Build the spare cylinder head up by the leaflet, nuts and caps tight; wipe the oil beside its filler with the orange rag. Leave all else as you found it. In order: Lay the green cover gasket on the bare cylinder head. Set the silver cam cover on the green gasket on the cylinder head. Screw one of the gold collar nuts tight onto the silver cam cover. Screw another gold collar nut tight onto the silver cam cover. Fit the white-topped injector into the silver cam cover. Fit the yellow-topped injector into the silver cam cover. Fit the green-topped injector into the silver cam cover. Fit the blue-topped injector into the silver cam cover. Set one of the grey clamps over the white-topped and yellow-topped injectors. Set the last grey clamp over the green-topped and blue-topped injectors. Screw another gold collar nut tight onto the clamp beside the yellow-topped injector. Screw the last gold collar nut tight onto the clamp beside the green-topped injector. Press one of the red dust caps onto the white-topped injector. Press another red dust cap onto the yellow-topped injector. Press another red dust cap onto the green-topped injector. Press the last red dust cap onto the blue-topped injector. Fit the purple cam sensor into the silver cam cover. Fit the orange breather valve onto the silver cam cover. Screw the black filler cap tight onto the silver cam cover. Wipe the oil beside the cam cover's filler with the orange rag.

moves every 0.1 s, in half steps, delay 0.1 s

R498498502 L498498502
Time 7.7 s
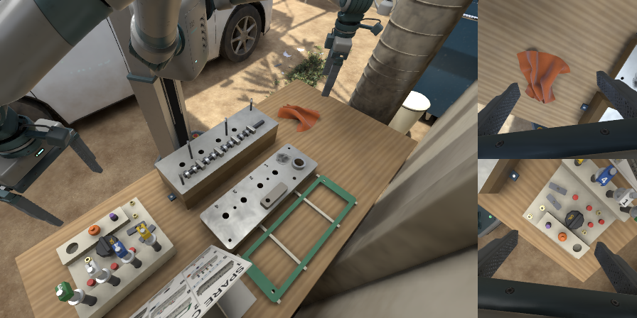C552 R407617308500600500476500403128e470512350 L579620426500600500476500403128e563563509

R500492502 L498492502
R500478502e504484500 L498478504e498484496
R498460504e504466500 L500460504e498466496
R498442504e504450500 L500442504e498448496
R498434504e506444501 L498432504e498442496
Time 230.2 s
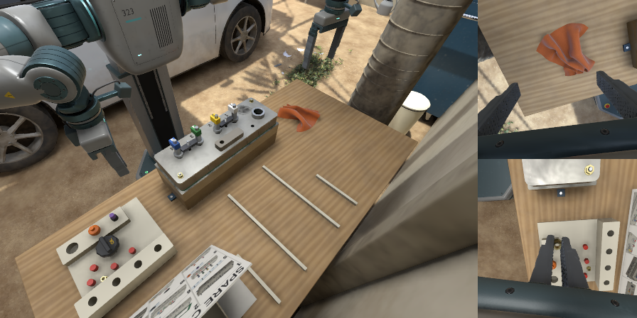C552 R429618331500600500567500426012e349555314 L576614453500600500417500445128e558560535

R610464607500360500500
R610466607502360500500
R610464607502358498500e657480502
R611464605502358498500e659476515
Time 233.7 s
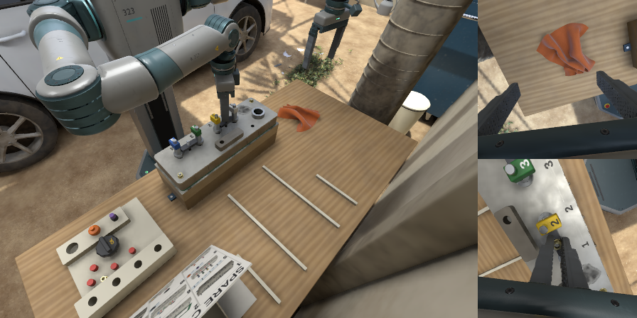C552 R488629387500600500485500599012e428564328 L576614453500600500417500445128e558560535

hold
R496502502500542498500e502496502
R496502504500586498500
R498502504500622498500
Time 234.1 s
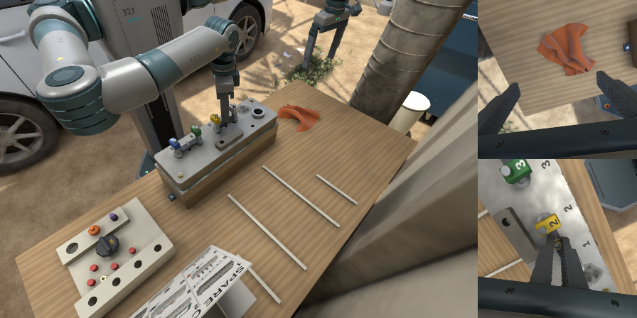C552 R488629387501600500502500600012e427564328 L576614453500600500417500445128e558560535

R498502504500636500500
R498502504500640500500
R500502504500640500500e504492502
R500502502500640500500
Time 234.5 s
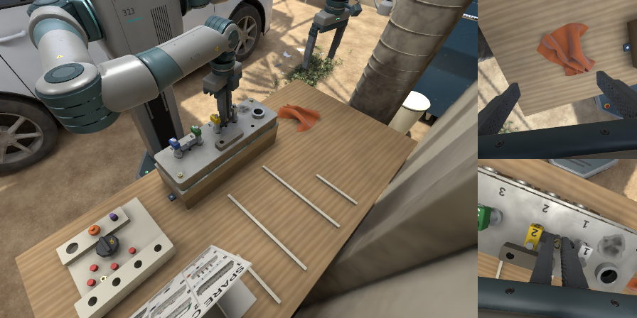C552 R488629388501600500570500571012e428563328 L576614453500600500417500445128e558560535

R500502502500640500500
R500502502500642500500
R500502500500642500500
R500502500500642500500e504494502
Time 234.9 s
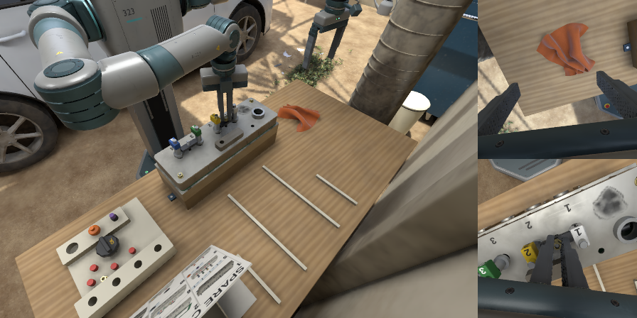C552 R489629388500600500600500501012e428561328 L576614453500600500417500445128e558560535

R500502500500642500500
R500502498500640500500
R500502498500640500500
R498502498500640500500e498488500
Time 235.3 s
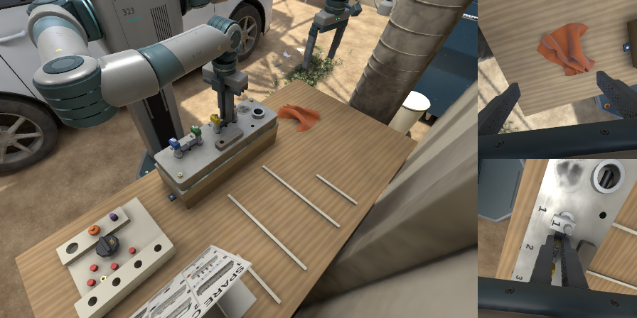C552 R489629388500600500571500430012e429560329 L576614453500600500417500445128e558560535

R498502498500642500500
R498502498500642500500
R496502498500642500500
R496502498500642500500
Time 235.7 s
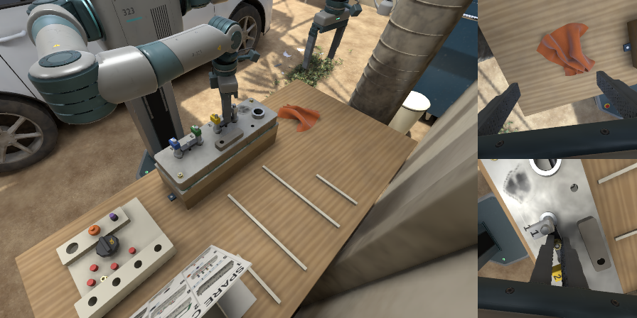C552 R489629387500600500501500400012e428558329 L576614453500600500417500445128e558560535

R496502498500640500500
R494502497500640500500e500488502
R494502497500640500500
R494502497500642500500
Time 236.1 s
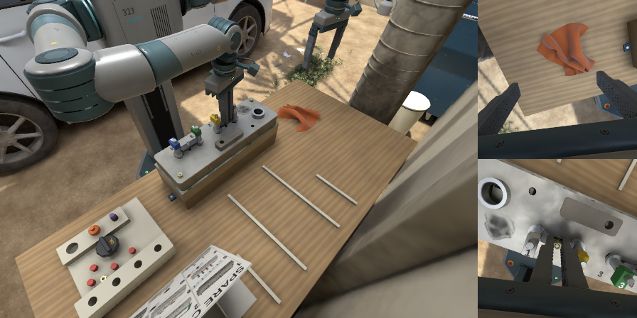C552 R489629387500600500430500428012e427556328 L576614453500600500417500445128e558560535

R492502499500642500500
R492502499500642500500
R492502499500634500500e498484502
R494502499500598500500e500488502
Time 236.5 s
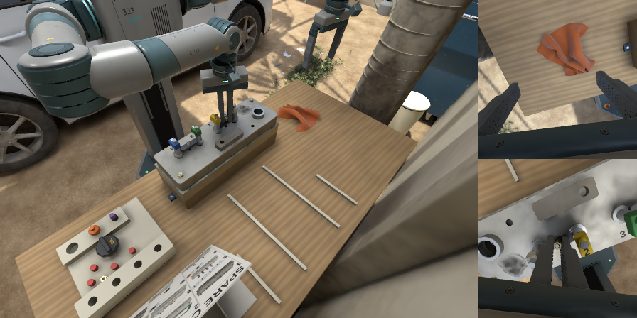C552 R489629387501600501400501498012e427554328 L576614453500600500417500445128e558560535

hold
hold
hold
hold
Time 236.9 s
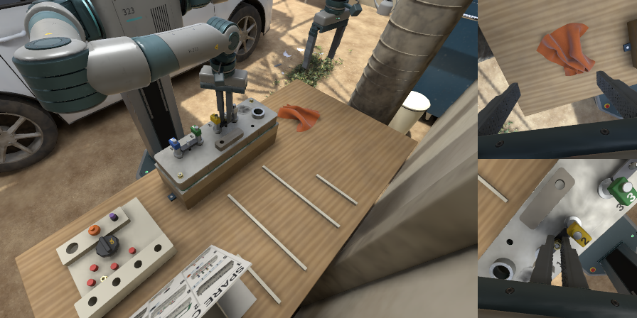C552 R488629387501600500402501521012e427552328 L576614453500600500417500445128e558560535

hold
R498498500
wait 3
R498498500500500500510
R498498500500500500509
hold
